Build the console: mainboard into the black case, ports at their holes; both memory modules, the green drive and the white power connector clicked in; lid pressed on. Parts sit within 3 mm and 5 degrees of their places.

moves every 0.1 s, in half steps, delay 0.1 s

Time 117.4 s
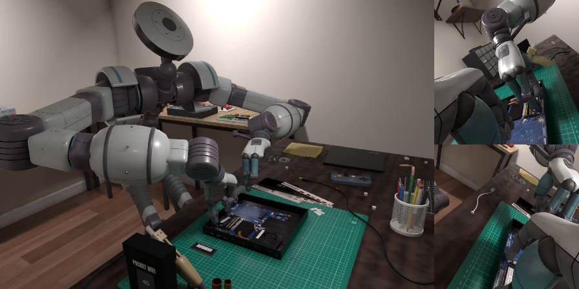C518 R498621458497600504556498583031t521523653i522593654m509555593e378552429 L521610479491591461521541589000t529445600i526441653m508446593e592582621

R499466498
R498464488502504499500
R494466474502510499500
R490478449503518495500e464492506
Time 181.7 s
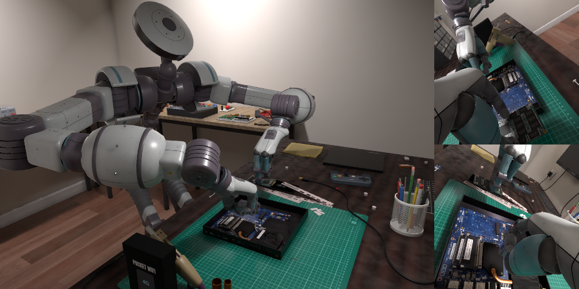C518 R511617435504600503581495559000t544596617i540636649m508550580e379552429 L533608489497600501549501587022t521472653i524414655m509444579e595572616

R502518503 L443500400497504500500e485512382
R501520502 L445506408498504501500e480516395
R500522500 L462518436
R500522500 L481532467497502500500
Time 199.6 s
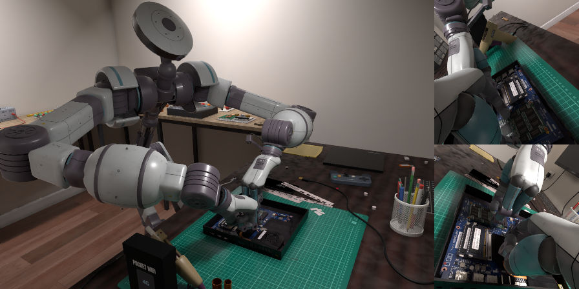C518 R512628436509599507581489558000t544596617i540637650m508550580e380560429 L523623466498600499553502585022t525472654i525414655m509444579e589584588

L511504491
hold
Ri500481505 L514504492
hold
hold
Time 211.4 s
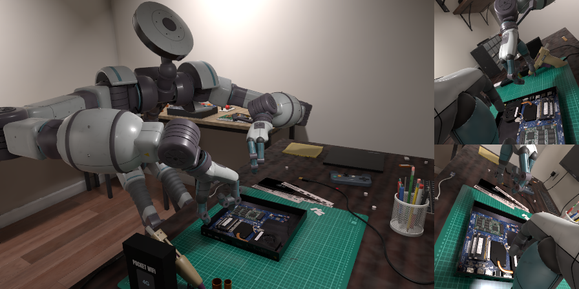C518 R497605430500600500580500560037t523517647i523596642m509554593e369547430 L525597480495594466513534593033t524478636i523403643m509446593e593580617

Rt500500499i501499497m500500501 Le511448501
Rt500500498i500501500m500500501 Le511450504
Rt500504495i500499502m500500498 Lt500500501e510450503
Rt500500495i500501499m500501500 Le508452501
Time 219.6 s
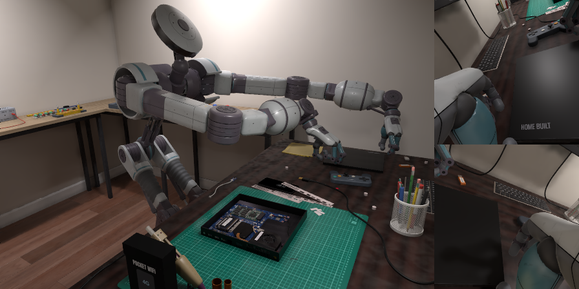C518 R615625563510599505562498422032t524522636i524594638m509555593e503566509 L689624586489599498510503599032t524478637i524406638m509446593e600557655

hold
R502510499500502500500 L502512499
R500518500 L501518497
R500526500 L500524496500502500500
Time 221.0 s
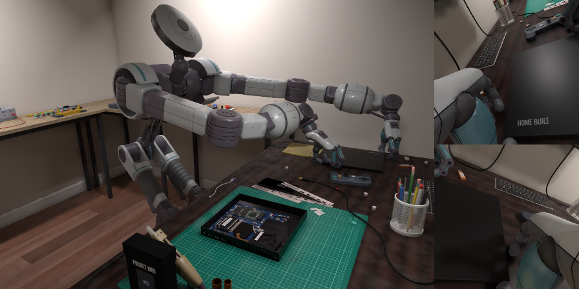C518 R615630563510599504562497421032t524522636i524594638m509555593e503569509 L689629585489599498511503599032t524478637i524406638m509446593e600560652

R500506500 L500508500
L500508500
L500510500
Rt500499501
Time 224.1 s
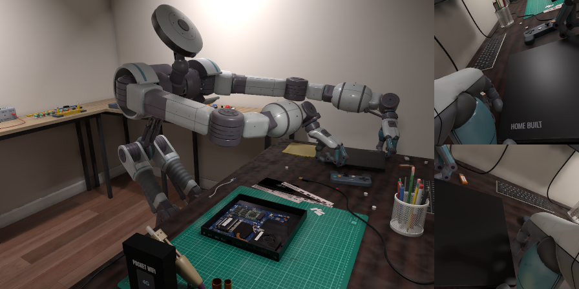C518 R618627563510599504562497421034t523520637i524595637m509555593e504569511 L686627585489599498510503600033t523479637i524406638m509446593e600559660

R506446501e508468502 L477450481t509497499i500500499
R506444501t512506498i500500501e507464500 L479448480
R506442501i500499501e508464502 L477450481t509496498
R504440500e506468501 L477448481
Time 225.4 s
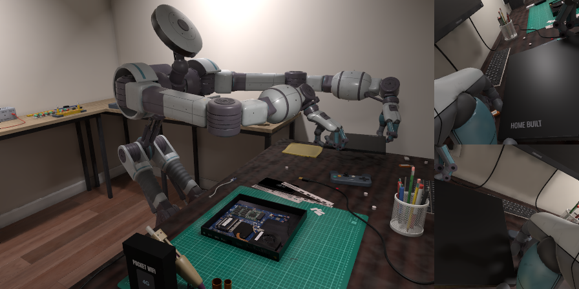C518 R615609561510599504562496421034t524521636i524595638m509555593e503559507 L683609583489599498510503599032t524479636i524406638m509446593e600551665

R492496475501494502500 L457500472502494499500
R480496460500490500500 L444498466501490497500e490488565
R471496450500488500500 L431496460499488498500
R463494440501486502500i501497500e447492441 L420498458497486499500t510494498
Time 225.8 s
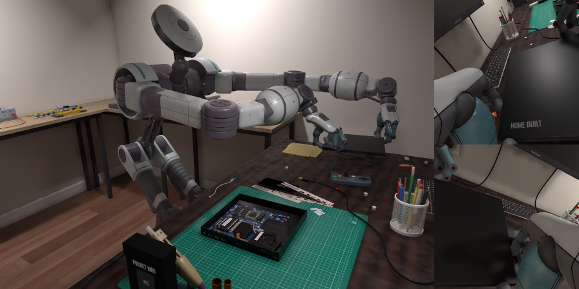C518 R611609556510599504565497424033t524522636i524595638m509555593e498559501 L678609580489599499505502600032t524479636i524406638m509446593e599551671

R460496435501484502500e438494437 L415498453500484500500
R460494431501482502500i501496500e434494438 L412500453500482500500
R459496433501482502500e431498441 L411498451500482500500
R462496434501482502500t510508498e432496446 L412500453497482499500t509494499
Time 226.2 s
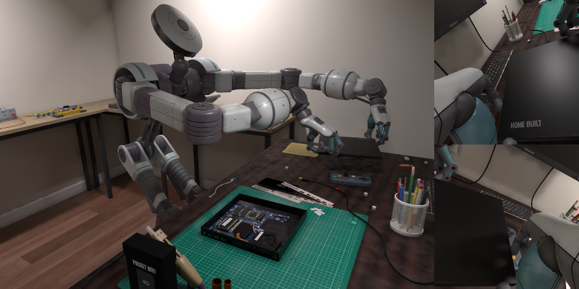C518 R601609542510599505573496432033t524522636i524595638m509555593e484559487 L666609574489599498494502600032t524478636i524405638m509446593e597549683

R461496437501482502500e433496452 L412498453497482499500i501502500
R461496437501482502500e432496455 L410498452500482500500
R460498438501484502500i501496499e433496459 L409498450500482500500
R461498440501484502500t509508499e433496464 L411498447500484500500
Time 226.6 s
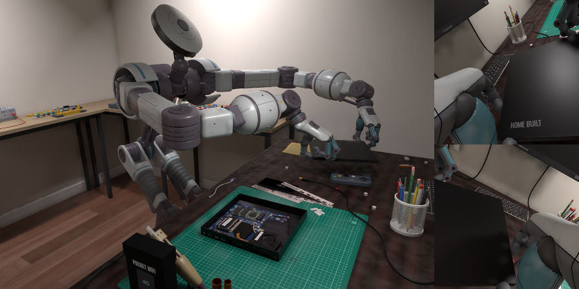C518 R592609527509599507582497442033t525522636i524595638m509555593e468559475 L651609567490599496481502598032t524478636i524405638m509446593e595547690

R462496439500482500500i501495499e432494466 L411498447498484501500
R462494441498482501500t509508499 L410496449500482500500
R462496441499482503500 L409500450500482500500
R463496443501482502500 L410496449500482500500
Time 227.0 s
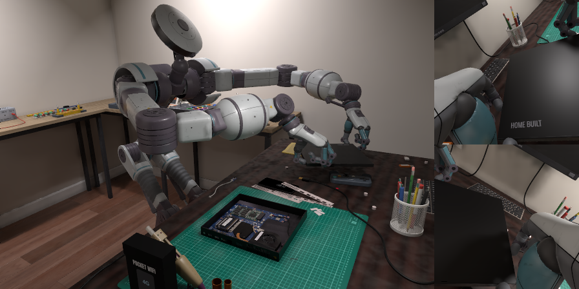C518 R582609512508599508588497452033t525521636i524595638m509555593e452558467 L636610560490599495470502595032t524478636i524406638m509446593e594545693

R464496445500482500500e438494479 L409498450500482500500e505486485
R464498445500482500500t508509498e439490481 L409498448500482500500e508486479
R462496446500482500500e443488483 L408496449500482500500e508488471
R463498448501482502500 L407498447500482500500i501502500e511494465
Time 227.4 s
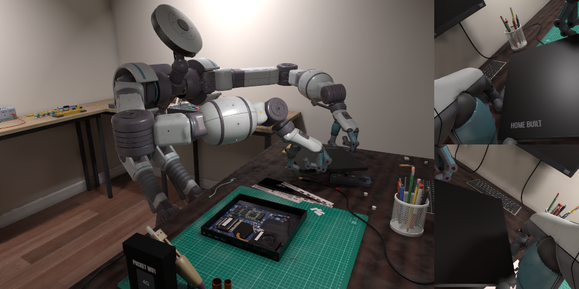C518 R573609499506599508593497463033t524521636i524595638m509555593e437558462 L621609552491599493458502591032t524478636i524406638m509446593e594543691

R465496446500480500500i501495499 L407498447500480500500t509493499e513494459
R466498448500480500500 L407498447500480500500
R465498451500482500500 L408496446502482499500
R465498451500482500500t507509499 L408494446502482499500
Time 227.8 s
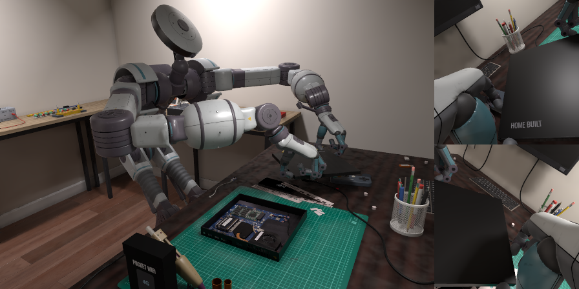C518 R564609485505599509597497476033t524522636i524595638m509555593e424557459 L605610544491599492446502584032t524479636i524406638m509446593e596543686

R474498465500486500500 L424496453500486500500t509493498
R487500489t507509498e490492499 L452498468500492500500
R505498511498496501500e507490500
Lt509492498
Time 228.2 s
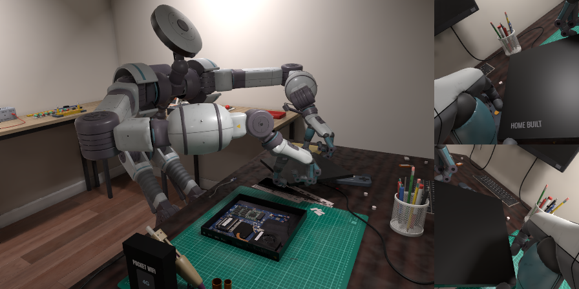C518 R557609475504599511599497484033t524521636i524595638m509555593e416557458 L593610537493599491439502579032t524479636i524406638m509446593e598543678

R510496520t507510498
Ri501494498
R504498514500498500500 L485496483
R491500494500492500500 L459496471502492499500e508492455
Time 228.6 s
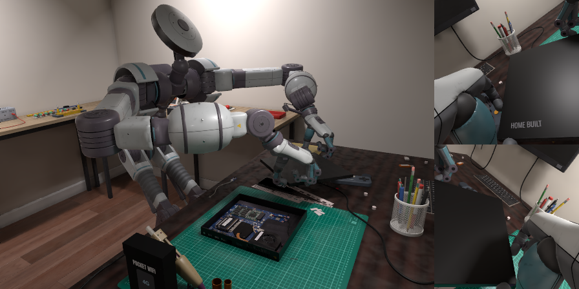C518 R558609475504599510599498485033t524522636i524595638m509555593e416556458 L593610538492599491439502579032t524478636i524406638m509446593e598543678

R476500472500486500500 L431498456500486500500i501502499e511492430
R468500456500480500500 L409500443500482500500e514494412
R465502454500480500500 L405500441502482499500
R466502455498480501500i501494499 L406498443502480499500
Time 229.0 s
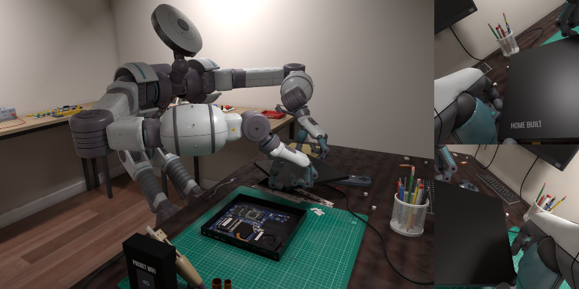C518 R552609468503599511600498492033t524522636i524595638m509555593e411557458 L583610533493599490433502574032t524478636i524406638m509446593e599543670

R467500457498480501500 L408496442502480499500e505498382
R466502460500480500500 L410498441502482499500e499496376
R466504460500480500500 L409498439502482499500i501502500e494498372
R466504460500480500500 L410500438501482502500t509491498e488500374
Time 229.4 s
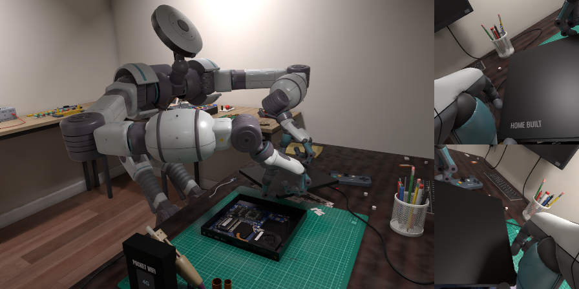C518 R544610456502599511600498504033t524522636i524595638m509555593e405559458 L567611524494599490424502565032t524478636i524406637m509446593e601543651

R465504463498480501500 L407500440501480502500t509491498e482502368
R465502463498480501500t508511498 L410496438502480499500t508491498e476500365
R464502464498480501500 L407498437502480499500e470502363
R465502463498480501500 L413496434502482499500e463502368
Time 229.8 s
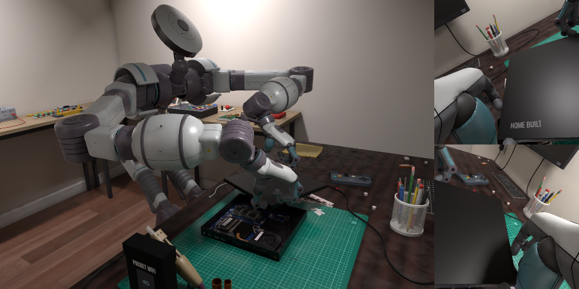C518 R536610444500599511599498517033t523522636i524595638m509555593e402560458 L550611515495599490417502555032t523478636i524406638m509446593e598544629

R465504465498480501500i502493499 L412498437502482499500e455506368
R467502466500480500500 L411498435500480500500i501502500e446506369
R467506469500478500500 L411500435500480500500e440508372
R466506467498478501500i502493498 L410502433500480500500e436510377
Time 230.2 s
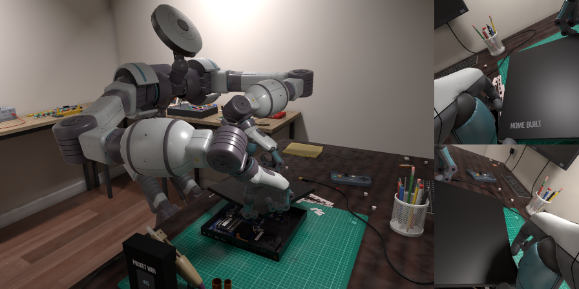C518 R528610433499599511596497529033t523522636i524595638m509555593e401560458 L533612505497599489411502545032t523478636i524406638m509446593e591546605

R464504468498480501500 L413496431503482501500e429510380
R464502468498480501500 L413496431501482502500e422504384
R462504469498480501500 L415496430500482500500t509490498e419478390
R465504470498478501500 L412498429500480500500i501503500e410448391
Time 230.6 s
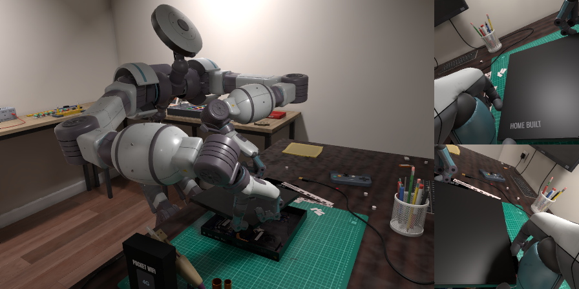C518 R520611423498599511591497540033t523522636i524594638m509555593e403561458 L516612494498599489406502533032t523478636i524405638m509446593e578548584

R463502471498480501500 L415496430500480500500e404442397
R467504476498482501500 L428498436501484502500e413470415
R473504483498484501500t509512498 L442496444501486502500i501503500e431512437
R482504494498488501500 L461496456501490502500e449528456
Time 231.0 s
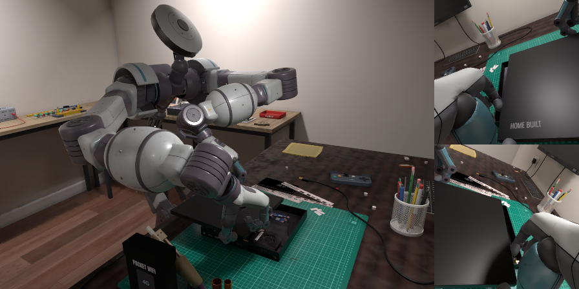C518 R512611413497599510586497551033t523522636i524594638m509555593e406561458 L500613484500599489402503521032t523478636i524405638m509446593e562540565

R489502502498490501500 L474496465501492502500
R494500509t509512497 L489496474
hold
hold
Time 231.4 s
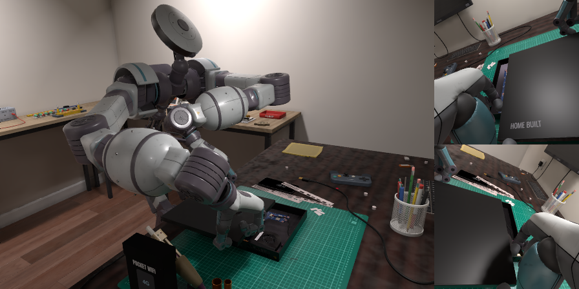C518 R509612410496599510583498556033t523521636i524594638m509555593e409560458 L493613480500599489401502516032t523479636i524405638m509446593e555544559

R502502518i502493497
Lt509489497
R513506520 L518496487
R533508527t509512498 L538500493e519486516
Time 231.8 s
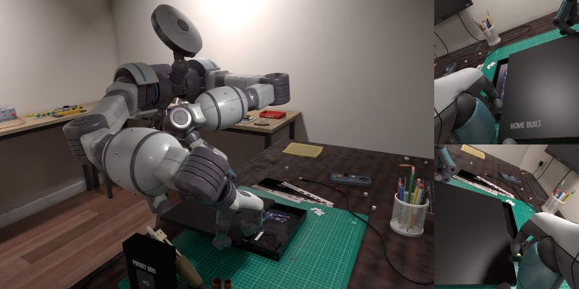C518 R509612410496599510583498556033t523522636i524594637m509555593e409560458 L493613480500599489401502516032t523478636i524405638m509446593e554544559

R553510533 L558502499e530464526
R562512537 L567502501e532458530
R561512538i501492499 L565502502e533474531
R557512535i502492499 L564502501i501504499e534488533
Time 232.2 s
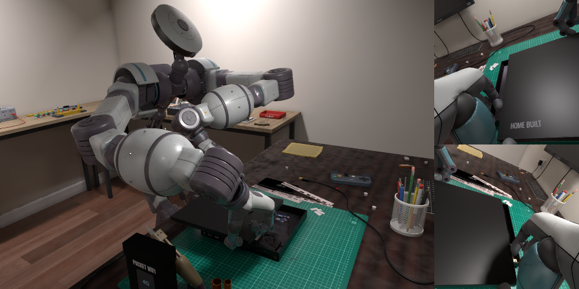C518 R517613412495599510583498556033t523522636i524594637m509555593e415561459 L501614482501599489401503516032t523478636i524405638m509446593e560539563

R560512536499496498500 L562504502500498500500
R561514535 L564504501
R557514535 L559506501t509488497
R549516533 L553508498
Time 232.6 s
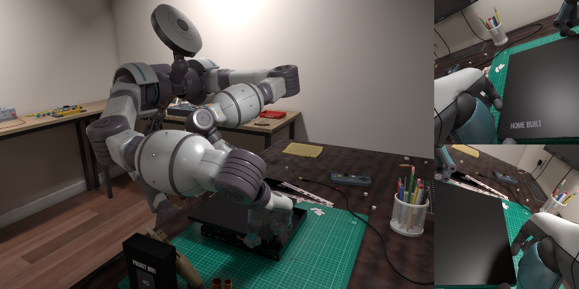C518 R528615416496599510583498556033t523521636i524594638m509555593e425562460 L512616485501599489401503516032t523478636i524406638m509446593e567538570

R535520530 L539512495
R519526523 L523518488e506504506
R507524519e494508499 L511516484
R502516518e489502497
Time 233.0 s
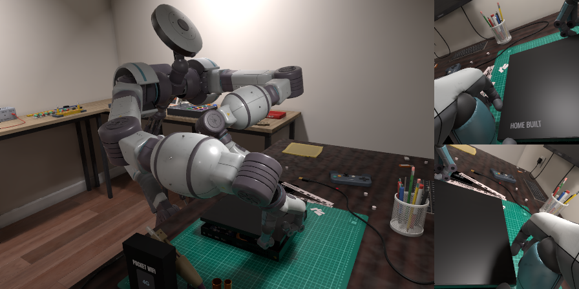C518 R535619418496599510583498556033t523521636i524594638m509555593e431564461 L519619488501599489401502516032t523478636i524406638m509446593e571540575

hold
Rt510513498 L505494485
hold
hold
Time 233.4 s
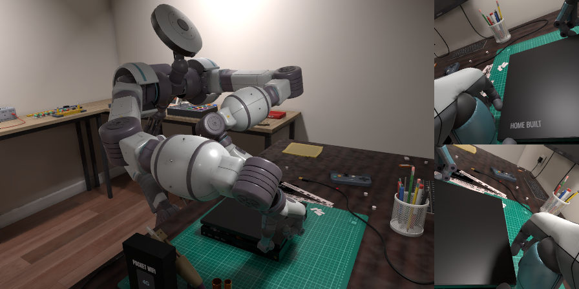C518 R535620418496599510583498556033t523521636i524594638m509555593e431564461 L519621488501599489401503516032t523478636i524406638m509446593e571540575

R503508517i502493498 L507500481
R501512513499500498500 L512504481500502500500
hold
L508498483
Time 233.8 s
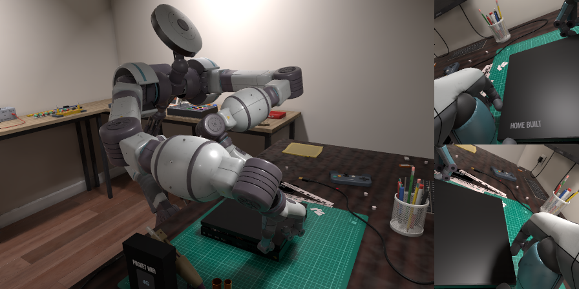C518 R535621417496599510583498556033t523521637i524594638m509555593e431564461 L519622487501599489401503516032t523478636i524406638m509446593e571540575

R503502520
Rt509513497
hold
R502504518t509514497 L505496485t510488498
R503508517 L505498485
R502510515 L505502485
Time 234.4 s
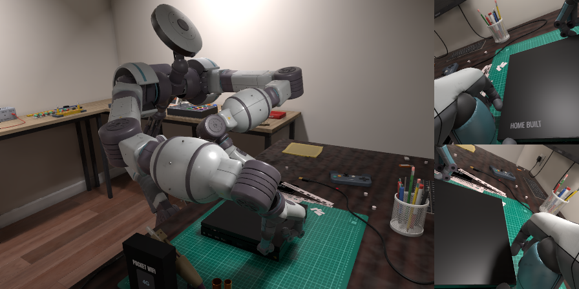C518 R535622417497599510583497556033t523521637i524594638m509555593e431564461 L519622487501599489401503517032t523478636i524406638m509446593e571541575

R504510514 L506502487t510487497
R500500500500500500500 L500500500500500500500
hold
Lt508488498
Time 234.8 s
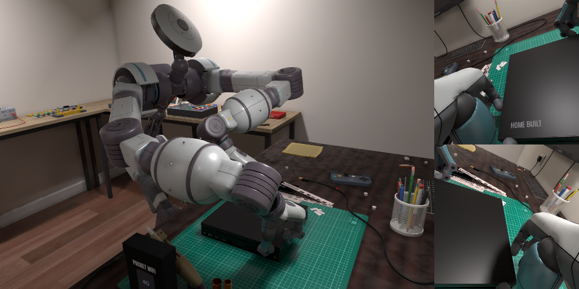C518 R535622417496599511583497556032t525522636i524594638m509555593e432565462 L519623488501599488402503517031t525477636i524406638m509446593e572541575

Ri501494499 Lt506491498
Rt505510498 Lt505492499
hold
R501502509t504509498 L504496491t505493499
R500502512i501495499 L503496489t504494499
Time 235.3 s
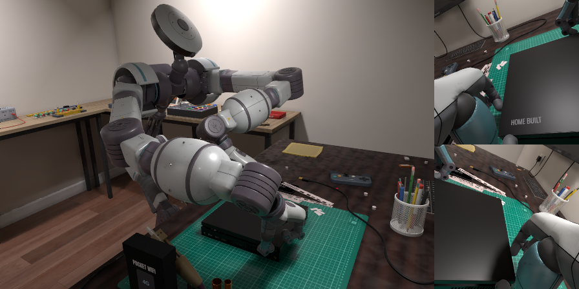C518 R535622416497599511583497556030t526524636i524594637m509555593e432565462 L519623488501599488402503517028t526475636i524406638m509446593e572541575

R498504513t503508498 L502496487
Lt503494499
R500504512t503508499 L504496488
R500504512 L504496488t503494500i501503499
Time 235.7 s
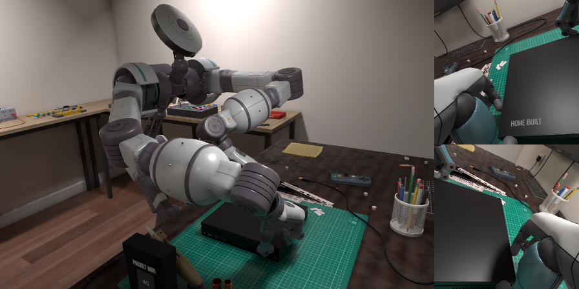C518 R535622416497599510583497555030t525524636i524594637m509555593e431565461 L519623488501599489402503517029t525476636i524406638m509446593e571542575

Rt503508499i501495500
Lt503494500
Rt502508499i501496500 Lt503494499
Lt503495499
Rt502507499
L502498487i501502499
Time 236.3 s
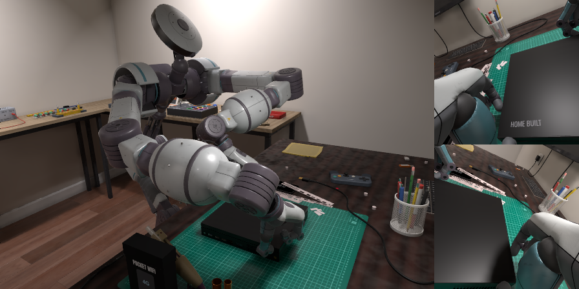C518 R535623417497599511584497554031t523523636i524593638m509555593e430565461 L519623488501599489401503516030t523477636i524407638m509446593e571542575

R501506513t502507499i501497499 L502500487t502495500
R501508513 L502502487
R500510512t502507499 L502502487i501502500
R500512512t502507499 L501504486i501501500
R501514513 L502506485
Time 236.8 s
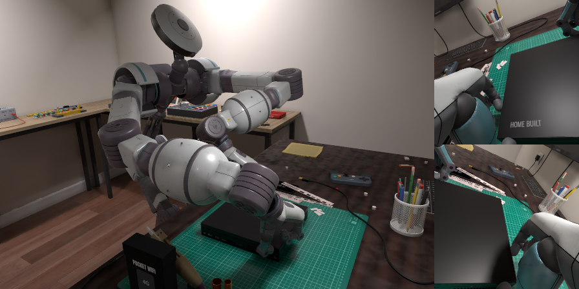C518 R535623417497599511584497554031t523523636i524594638m509555593e430565461 L519623488501599488401503516030t523477636i524407637m509446593e571542575

R501516513
Lt503496499
Rt502506500i501497500 L502506485
Ri501498500 Li501501501
hold
Li501500501
L501508486t503496500i501500501
R500518512 L502510485
R500520512 L502512485
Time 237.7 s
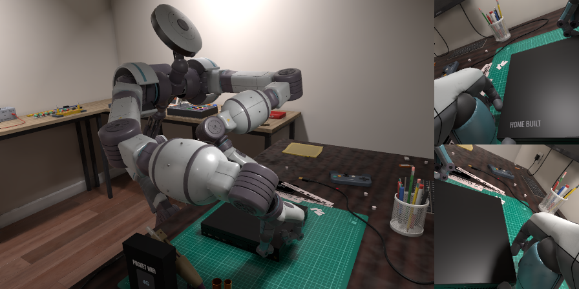C518 R535623417497599511584497554031t522523636i524594637m509555593e430565461 L519623487502599488401503515031t522477636i524407637m509446593e571543574

R501522513 L502514485i501499502
R501524513
Rt502506500i501498501
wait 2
L502514485
R502526511i501499501 L502516485i501498503
R502528511 L502518485
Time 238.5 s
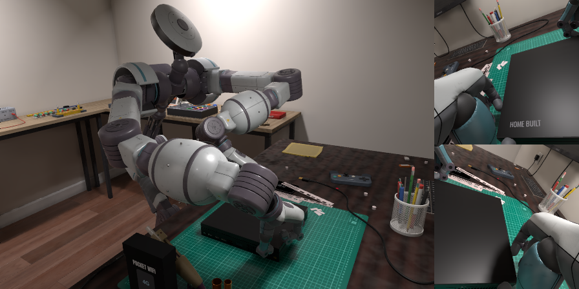C518 R535623417497599511584497554031t522523635i524594637m509555593e430566461 L519624487502599487401504515031t522477636i524407637m509446593e571543574

R500530512 L502522485
R501532513t502505500
hold
hold
R502522508 L501512490i501497503
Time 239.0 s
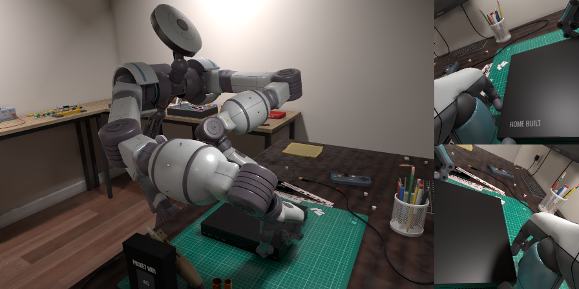C518 R535623417497599511584497554031t522523635i524594637m509555593e431566462 L519624487503599487401505515031t522477636i524406637m509446593e571543574

R503512501 L501502497
R506504491i501499502 L500494507i500497503
R507492484 L496486517
R505468485 L495464522t500498500i500500501e511474514
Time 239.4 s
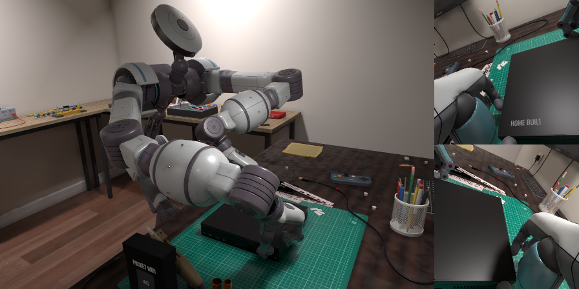C518 R535623416497599511584497555030t524524636i524594638m509555593e432566462 L519623488502599488401504516030t524476636i524404640m509446593e571543575

R503446493t500499500i499500499 L499448524500502500500t499501501i500502499e508464514
R497444514497500499500t499496501i499501499 L511444529500510493500t499503501i500502498
R492458533497502499500t499495501 L524456532502518485500t500504500i500502498
R484478559496504498500 L538466535502526480500t500503500
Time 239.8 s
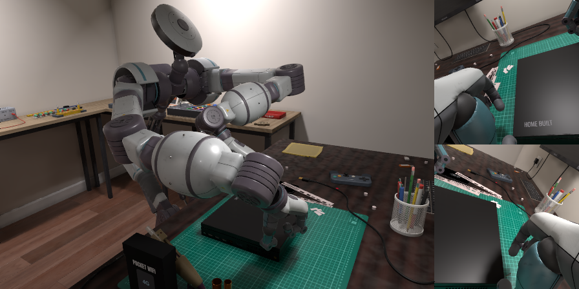C518 R536615415497599510583497556028t524526636i524593638m509555593e433562461 L519614493503599488402505519029t524475637i524405639m509446593e574537578

R479490581497504495500t500498500e396506487 L544472537503530477500e527448547
R473498594496504493500e390506490 L547472539501530476500e527444552
R473496598496506493500e398504494 L546470540500530474500e523444554
R475498597497506495500e415504498 L546472540500530474500e527450559
